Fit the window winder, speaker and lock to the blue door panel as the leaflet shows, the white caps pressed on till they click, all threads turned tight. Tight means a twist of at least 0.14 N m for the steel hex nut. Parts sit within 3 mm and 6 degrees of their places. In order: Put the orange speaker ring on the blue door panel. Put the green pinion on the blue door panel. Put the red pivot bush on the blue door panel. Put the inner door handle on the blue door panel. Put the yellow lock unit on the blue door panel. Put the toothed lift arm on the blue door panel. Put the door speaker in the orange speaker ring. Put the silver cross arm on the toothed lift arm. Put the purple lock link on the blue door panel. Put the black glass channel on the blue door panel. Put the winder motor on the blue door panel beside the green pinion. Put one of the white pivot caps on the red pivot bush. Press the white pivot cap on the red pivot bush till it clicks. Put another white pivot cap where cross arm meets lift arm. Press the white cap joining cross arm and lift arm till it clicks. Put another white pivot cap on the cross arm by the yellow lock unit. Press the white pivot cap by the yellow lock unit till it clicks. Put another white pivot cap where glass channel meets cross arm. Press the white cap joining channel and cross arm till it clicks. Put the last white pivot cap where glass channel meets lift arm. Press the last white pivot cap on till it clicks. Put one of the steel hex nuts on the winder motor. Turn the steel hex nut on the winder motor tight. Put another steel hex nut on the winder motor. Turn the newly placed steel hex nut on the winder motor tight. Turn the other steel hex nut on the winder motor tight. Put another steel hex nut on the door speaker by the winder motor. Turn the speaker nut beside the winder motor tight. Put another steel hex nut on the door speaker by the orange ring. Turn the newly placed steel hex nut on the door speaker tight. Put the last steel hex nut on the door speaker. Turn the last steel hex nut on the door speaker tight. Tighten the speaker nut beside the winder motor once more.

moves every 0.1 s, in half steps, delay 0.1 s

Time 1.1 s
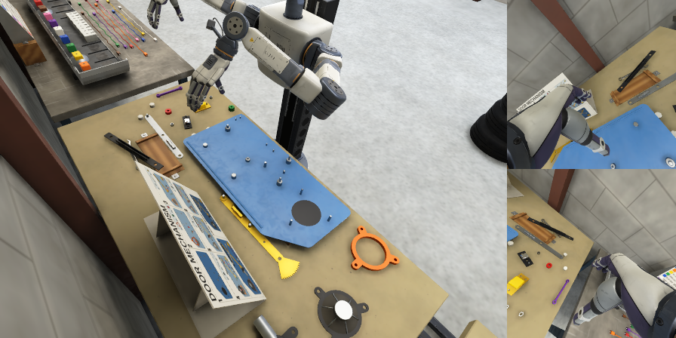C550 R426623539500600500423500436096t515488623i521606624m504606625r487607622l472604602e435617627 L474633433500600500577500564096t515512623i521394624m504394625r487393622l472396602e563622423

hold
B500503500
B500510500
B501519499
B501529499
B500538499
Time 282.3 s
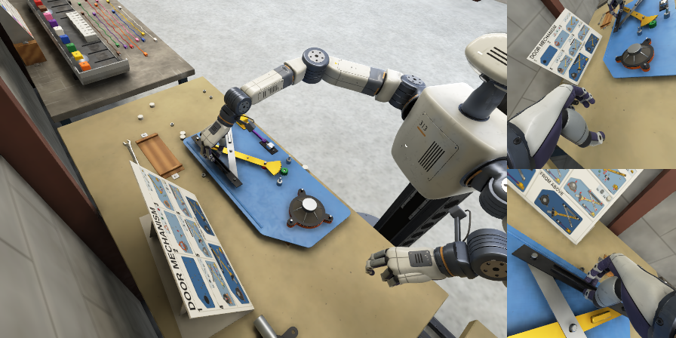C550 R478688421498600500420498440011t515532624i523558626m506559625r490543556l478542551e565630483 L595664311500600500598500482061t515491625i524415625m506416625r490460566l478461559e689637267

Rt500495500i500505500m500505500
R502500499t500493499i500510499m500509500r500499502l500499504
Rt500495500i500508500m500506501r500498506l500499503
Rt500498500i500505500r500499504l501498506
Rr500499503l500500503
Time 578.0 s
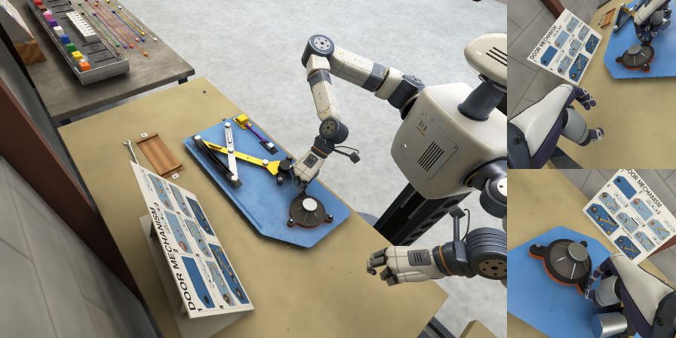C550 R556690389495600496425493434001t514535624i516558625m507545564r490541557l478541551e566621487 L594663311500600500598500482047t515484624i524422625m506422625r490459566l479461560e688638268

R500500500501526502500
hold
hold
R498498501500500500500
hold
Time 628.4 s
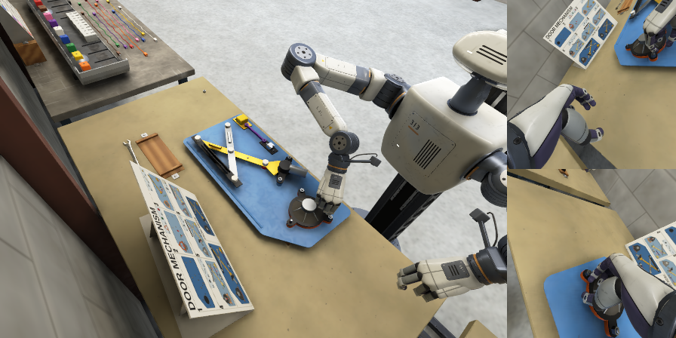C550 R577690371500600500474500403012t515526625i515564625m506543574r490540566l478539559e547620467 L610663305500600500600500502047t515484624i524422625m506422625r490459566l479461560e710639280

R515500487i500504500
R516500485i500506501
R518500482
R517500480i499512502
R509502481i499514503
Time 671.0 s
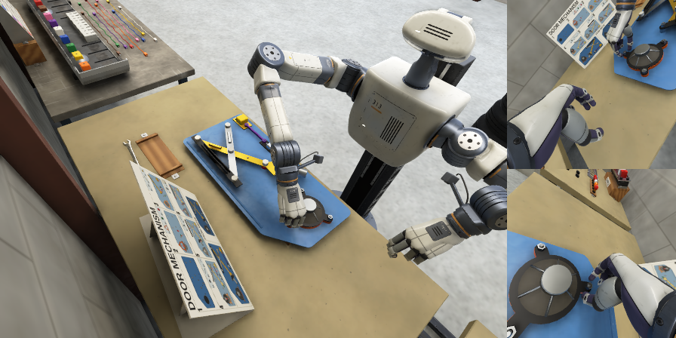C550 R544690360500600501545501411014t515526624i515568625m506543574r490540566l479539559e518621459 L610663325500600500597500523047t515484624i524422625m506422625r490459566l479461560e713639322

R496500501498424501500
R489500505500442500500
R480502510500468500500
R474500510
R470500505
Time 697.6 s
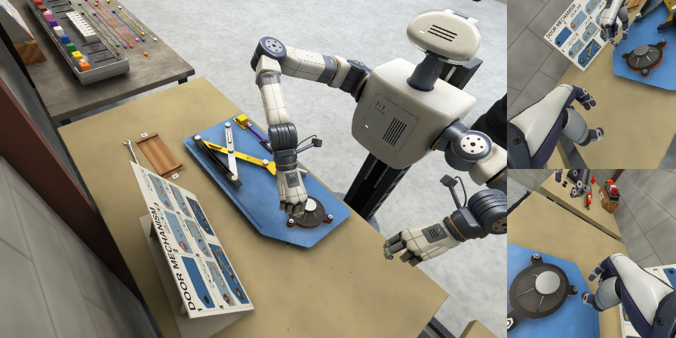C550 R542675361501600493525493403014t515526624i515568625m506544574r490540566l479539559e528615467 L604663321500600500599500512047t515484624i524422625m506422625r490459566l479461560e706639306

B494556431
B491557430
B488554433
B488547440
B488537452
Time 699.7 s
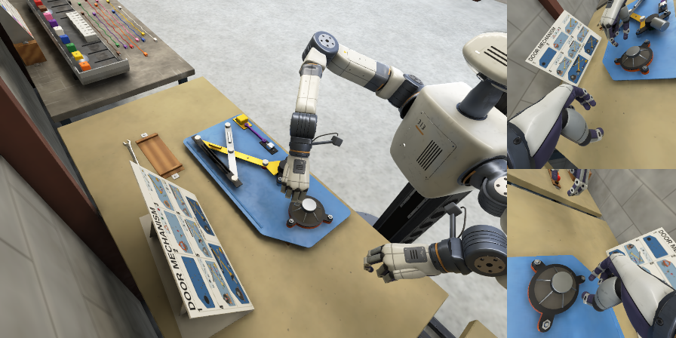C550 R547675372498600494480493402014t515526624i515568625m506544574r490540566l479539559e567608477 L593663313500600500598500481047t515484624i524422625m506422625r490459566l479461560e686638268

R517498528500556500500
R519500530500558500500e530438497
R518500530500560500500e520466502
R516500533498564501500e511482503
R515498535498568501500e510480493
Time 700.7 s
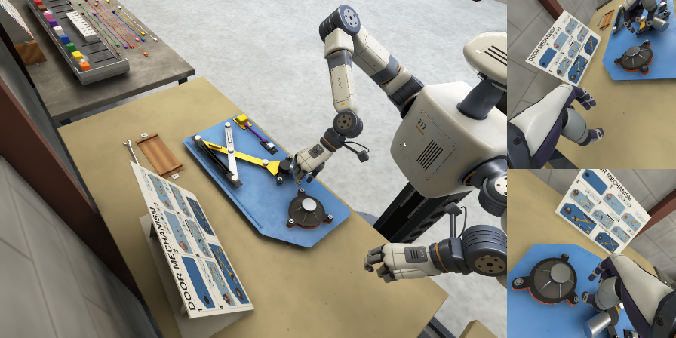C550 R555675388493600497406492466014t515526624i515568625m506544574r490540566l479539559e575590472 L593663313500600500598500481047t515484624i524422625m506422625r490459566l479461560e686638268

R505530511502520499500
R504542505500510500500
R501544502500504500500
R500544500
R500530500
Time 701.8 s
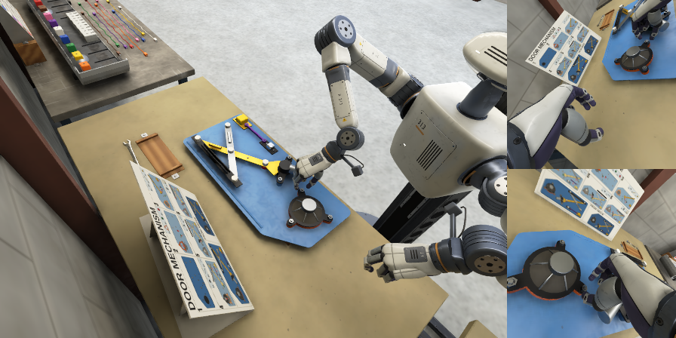C550 R556686389493600498403493475014t515526624i515568625m506544574r490540566l479539559e571596466 L593663313500600500598500481047t515484624i524422625m506422625r490459566l479461560e686638268

R500516500
R500520500
R500518500
R498510501
hold
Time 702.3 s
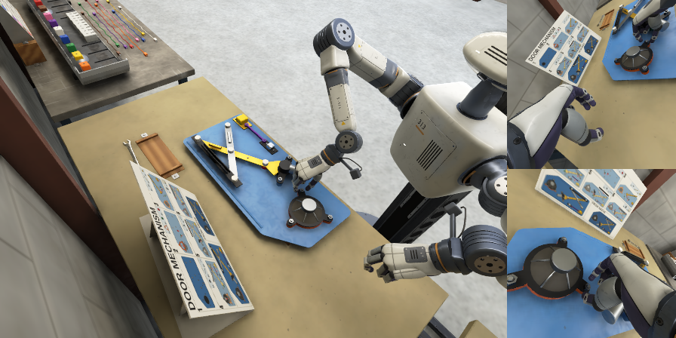C550 R556690389493600498403493475014t515526624i515568625m506544574r490540566l479539559e570598465 L593663313500600500598500481047t515484624i524422625m506422625r490459566l479461560e686638268

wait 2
Rt500504500i500496500
hold
Rt500504500
Rt500504500i500496500
Ri500496500
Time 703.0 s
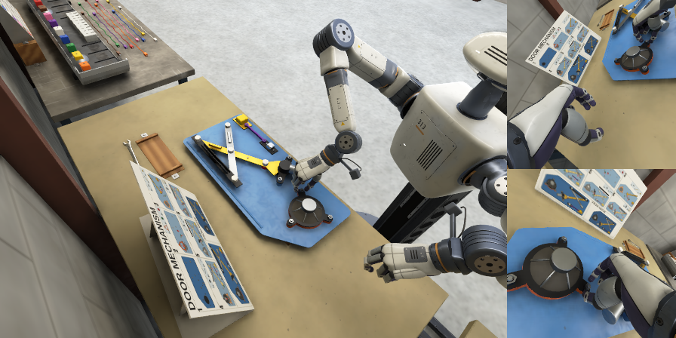C550 R556690389493600498403493475008t515531624i515564625m506544574r490540566l479539559e570598465 L593663313500600500598500481047t515484624i524422625m506422625r490459566l479461560e686638268

Rt500504500
Rt500504500i501496500
Rt500499500i501496500
Ri501496500
Rt500502500i499500500
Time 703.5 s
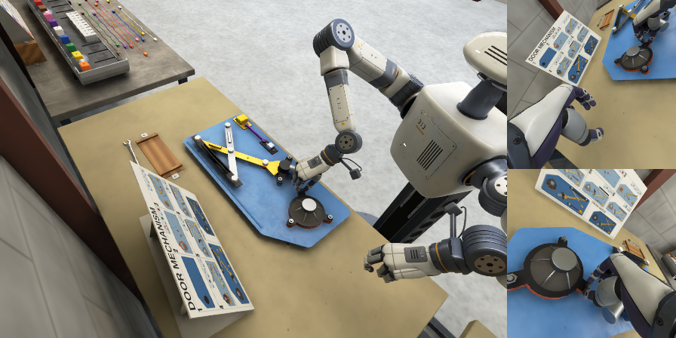C550 R556690389493600498403493475004t515532625i516558626m506544574r490540566l479539559e570598465 L593663313500600500598500481047t515484624i524422625m506422625r490459566l479461560e686638268

R500502500t501514496i501490496m500500498r500500499l500500499
Rt502525491i503479491m501500497r500500497l500500497
Rt504531486i506472486
Rm500500497r500500497
Rm500500497r500500497l501501498
Rm500500497l501501498
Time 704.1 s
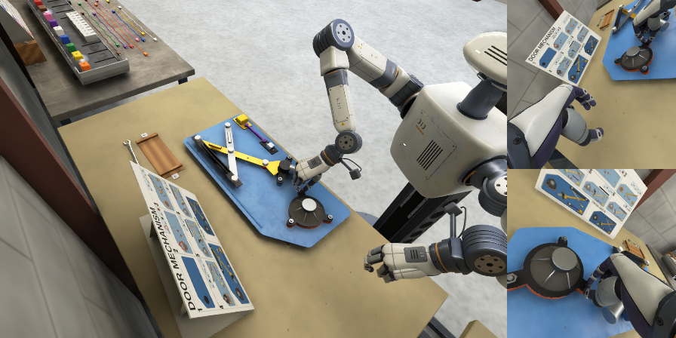C550 R556690389493600498403493475000t515535624i516557625m506544570r490540562l479540556e570598465 L593663313500600500598500481047t515484624i524422625m506422625r490459566l479461560e686638268

Rt503529487m500500497r500500497l501501498
Rm500500497r500500497l500500498
hold
Rm500500497r500501497l500500498
hold
R500500500500506500500
R500500500500518500500m500501497r499501499l500501499
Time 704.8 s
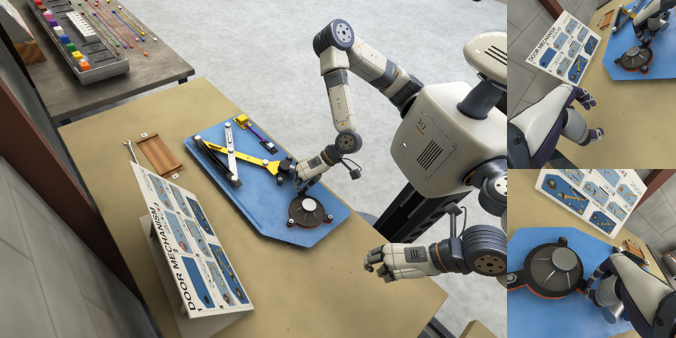C550 R556690389493600498403493475000t515535624i516557625m507544565r490541557l479540552e570598464 L593663313500600500598500481047t515484624i524422625m506422625r490459566l479461560e686638268

R500502500500528500500
R500502500500532500500
R500500500500534500500t505529487r500502499l500501499
R500500500500534500500e492518475
R501500502500526500500e491524484
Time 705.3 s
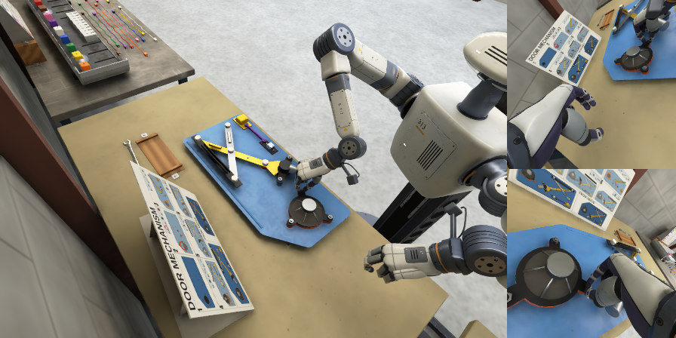C550 R556690389493600500400493502000t511536624i516557625m507545563r490543556l478542551e569600457 L593663313500600500598500481047t515484624i524422625m506422625r490459566l479461560e686638268

hold
R501500502t509529487
R501500502502500499500
hold
hold
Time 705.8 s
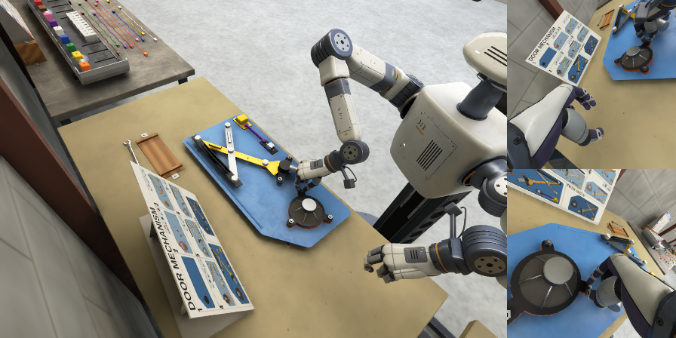C550 R556690389493600501401493508000t511536624i516557625m507545563r490543556l478542551e569602457 L593663313500600500598500481047t515484624i524422625m506422625r490459566l479461560e686639268

R501500502500504500500t510529487i505474487e496510501
R501500502500510500500e492518500
R501500502500514500500e489522499
R501500502500512500500t511529487i505473486
R501500502500508500500e495514497
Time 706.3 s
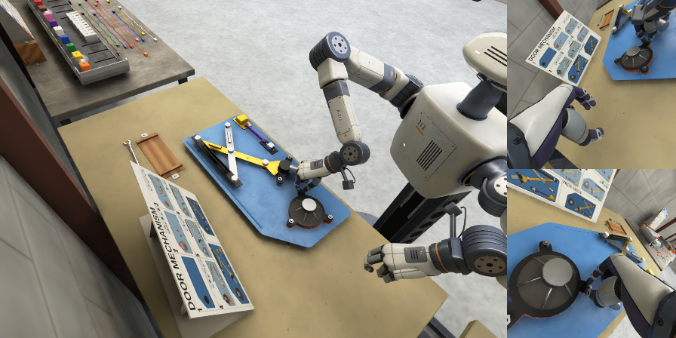C550 R556690389493600501401493515000t511536624i517557625m507545562r490543556l478542551e567605456 L593663313500600500598500481047t515484624i524422625m506422625r490459566l479461560e686638268

hold
hold
Rt512530487i505474487
hold
R501500502500504500500
R501500502500510500500t513530486
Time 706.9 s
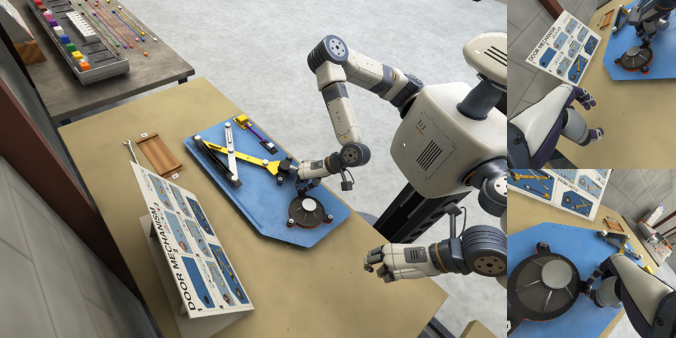C550 R556690389493600501402493518000t511536624i517557625m507545562r490543556l478542551e567606456 L593663313500600500598500481047t515484624i524422625m506422625r490459566l479461560e686638268

R501502502500516500500
R501502502500520500500
R501500502500516500500
Rt515530486
hold
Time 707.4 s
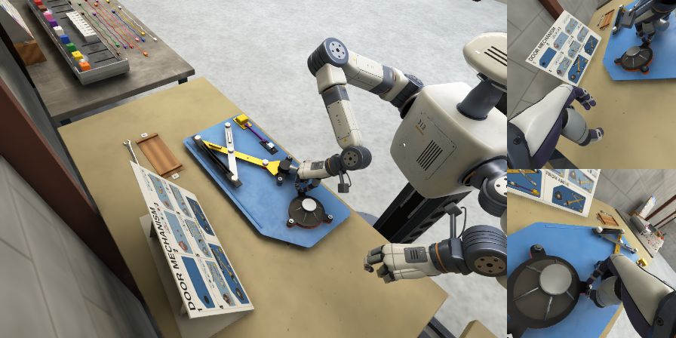C550 R556690389493600502404493529000t510536624i517557625m507545562r490543556l478542551e567607453 L593663313500600500598500481047t515484624i524422625m506422625r490459566l479461560e686638268

hold
R501502502500510500500
R502504499500518500500
R498502492500516500500i505477488
hold
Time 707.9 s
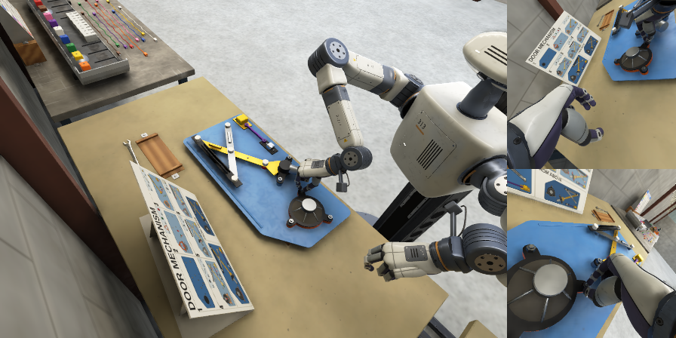C550 R557690391493600503407492537000t516537624i516555624m507545562r490543556l478542551e567608452 L593663313500600500598500481047t515484624i524422625m506422625r490459566l479461560e686638268

hold
hold
Rt507522491i503482492
Rt503508498i501494498
Rt500499500i500501500
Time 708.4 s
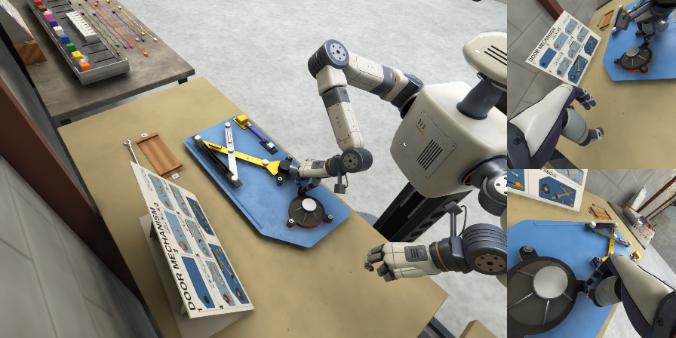C550 R557690391493600504408493538000t516537624i518556624m507545562r490543556l478542551e567608451 L593663313500600500598500481047t515484624i524422625m506422625r490459566l479461560e686638268

Rt500497500i499503500
Rt501496500i499504500
Rt502491500i499509500m500499505r500498504l500498503
Rt502491500i498511500m500499504r500499503l501497505
Rt501494500i499506501m500499508r500498507l500499503
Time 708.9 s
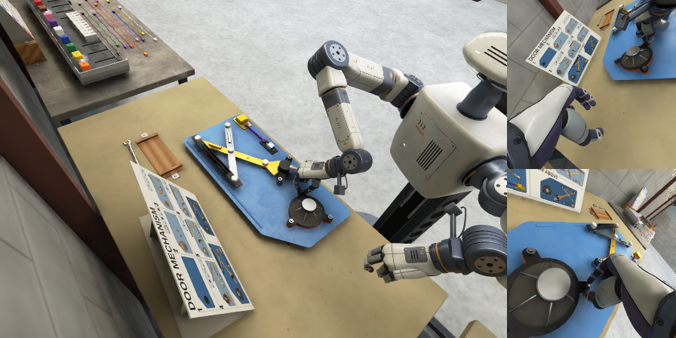C550 R556690389493600503408493538013t515527624i515566625m507544566r490542559l478540553e567608451 L593663313500600500598500481047t515484624i524422625m506422625r490459566l479461560e686639268

Rt500499500m500500504r500500504l501498503
Rm500501504r500500504l501498503
R500498500m500500502r500500502
R500482500m500500502r500500502l500500502
R500464500m499500502r500500502
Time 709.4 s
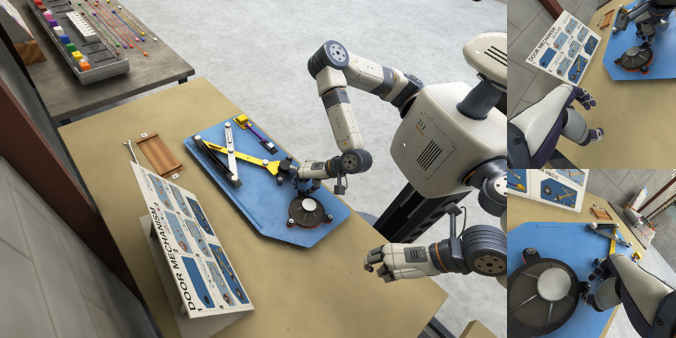C550 R556690389493600503408493537015t516526624i515568626m507544571r490541564l479538557e567607451 L593663313500600500598500481047t515484624i524422625m506422625r490459566l479461560e686639268

R500444500m499500502r500500502l500501501e512466513
R500434500r500499501l500501501e515460516
R500442500m500500502r500499501e514466512
R500458500l500500501
R500478500m500500501
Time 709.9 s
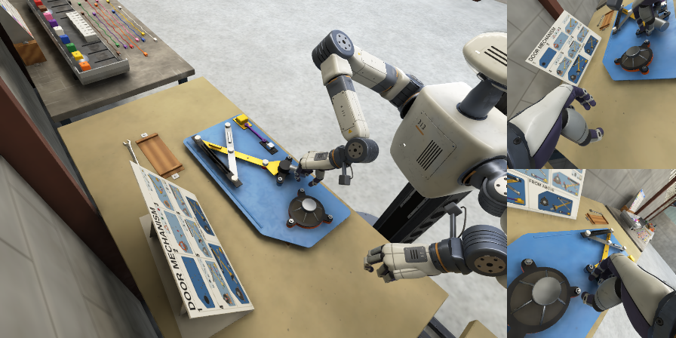C550 R556676389493600503408493537015t516526624i515568626m506544574r490540566l478539559e570600455 L593663313500600500598500481047t515484624i524422625m506422625r490459566l479461560e686638268

hold
hold
hold
R491500517
R481500539
R466500567
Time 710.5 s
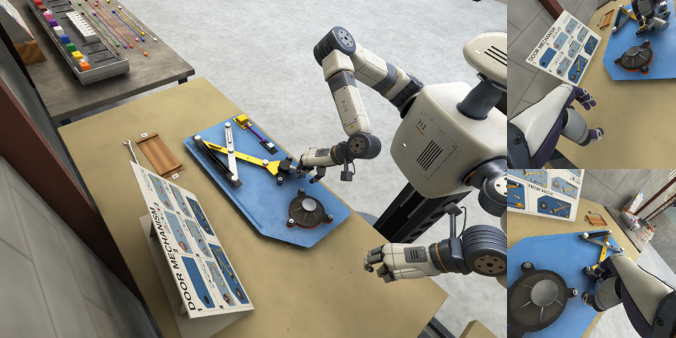C550 R555675391493600503408493537015t516526624i515568626m506544574r490540566l478539559e570599458 L593663313500600501598500481047t515484624i524422625m506422625r490459566l479461560e686638268

R459502586e503500591
R456502591e509500598
R459500586e511504593
R468500566e511504572
R477500547500500500500
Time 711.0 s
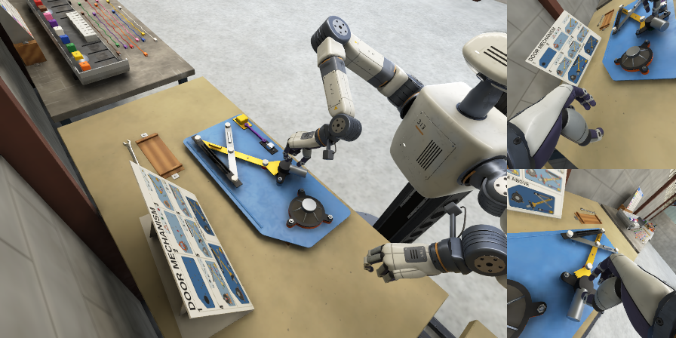C550 R545675413493600503408493537015t516526624i515568626m506544574r490540566l478539559e571600480 L593663313500600500598500481047t515484624i524422625m506422625r490459566l479461560e686638268

R489500524
hold
hold
hold
hold
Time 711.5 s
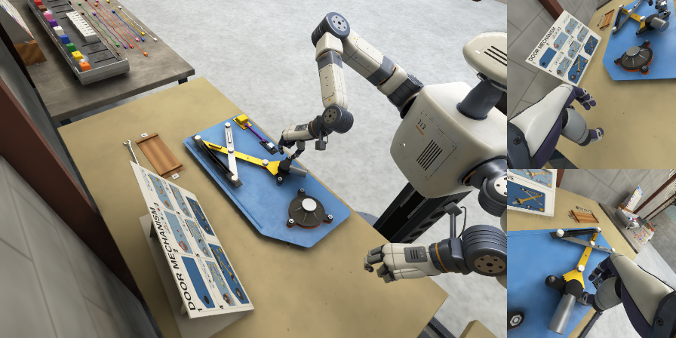C550 R543675416494600503407493537015t516526624i515568626m506544574r490540566l478539559e572601483 L593663313500600500598500481047t515484624i524422625m506422625r490459566l479461560e686638268

R505496515499490498500t500494500i500506499 L502498499t500506500i500494500m500494500
R510490534499476496500t500483500i500516499 L505498496t500507500i500493500m500493500
R518482559498458494500i500516500
R524478578500446494500
R527476590500436492500
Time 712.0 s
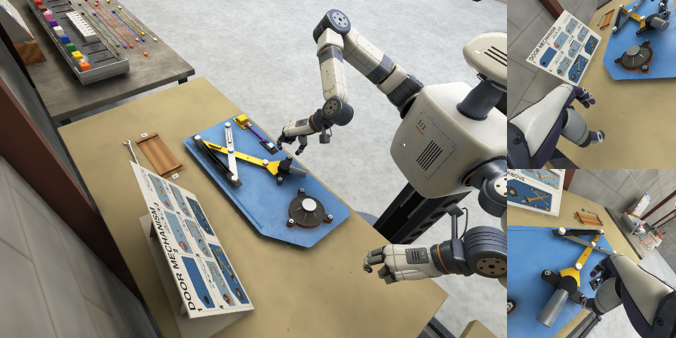C550 R547672426497600501401496513038t515510624i515584625m506544574r490540566l478539559e579603502 L594663312500600501598500481060t515490624i524416625m506416625r490459566l479461560e687638268

R528474594500432494500e608558662
R529472596498430494500 L500500500
R528472594499432496500
R527476588499436498500
R524478578502442499500
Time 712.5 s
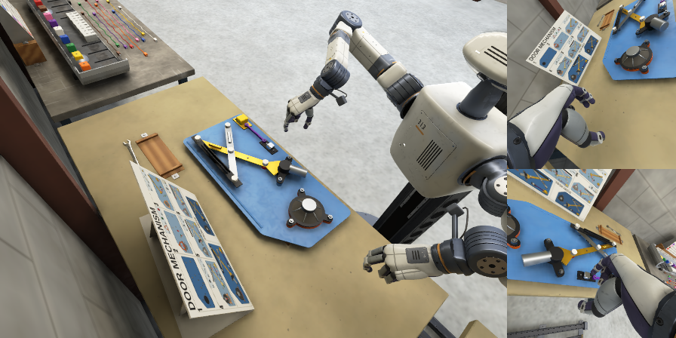C550 R553666446500600500407500463040t515509624i515584626m506544574r490540566l478539559e607623536 L594663312500600501598500481060t515491624i524416625m506416625r490459566l479461560e687638268

R519484561502454499500
R513488542500466500500
R506494521500482500500
hold
hold
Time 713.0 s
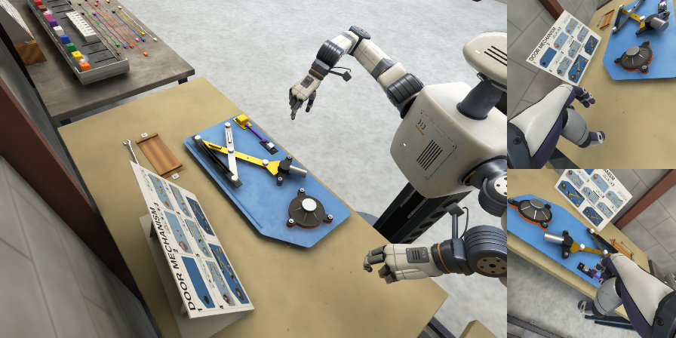C550 R557663458500600499422500437040t515509624i515584626m506544574r490540566l478539559e618633542 L594663312500600500598500481060t515491624i524416625m506416625r490459566l479461560e687638268

hold
hold
hold
hold
hold
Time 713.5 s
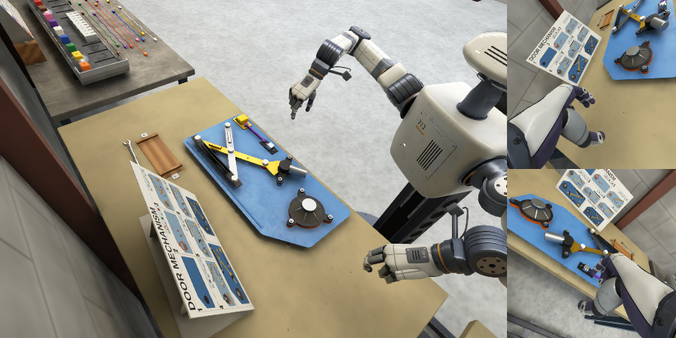C550 R557663458500600500422500437040t515509624i515584626m506544574r490540566l478539559e618633542 L594663312500600500598500481060t515491624i524416625m506416625r490459566l479461560e687638268

hold
hold
hold
hold
